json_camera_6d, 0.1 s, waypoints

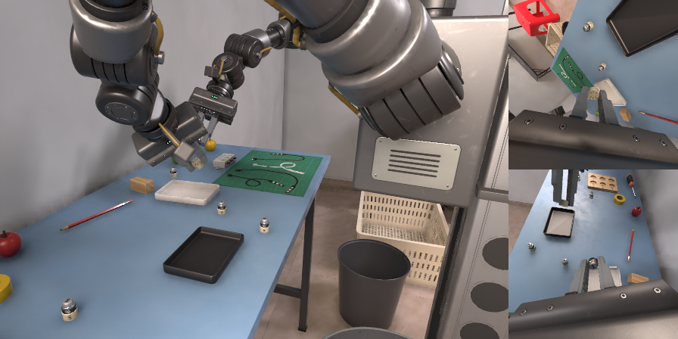R -131 -73 804, -31 87 -39, -94 -33 1, 18. L -112 -16 648, 30 44 85, -85 52 3, 19. Base. Camera 370, 0 -94 -35
{"right": {"position": [-0.131, -0.073, 0.804], "rotation": [0.120, -0.369, -0.922, -0.943, -0.332, 0.010], "gripper": 0.018}, "left": {"position": [-0.112, -0.016, 0.648], "rotation": [0.428, 0.730, -0.533, -0.854, 0.520, 0.027], "gripper": 0.019}, "base": [0.000, 0.000, 0.000]}

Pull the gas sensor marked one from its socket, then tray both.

{"right": {"position": [-0.136, -0.061, 0.811], "rotation": [0.074, -0.227, -0.971, -0.964, -0.265, -0.012], "gripper": 0.000}, "left": {"position": [-0.107, 0.004, 0.632], "rotation": [0.391, 0.662, -0.639, -0.890, 0.449, -0.079], "gripper": 0.000}, "base": [0.001, 0.000, 0.000]}
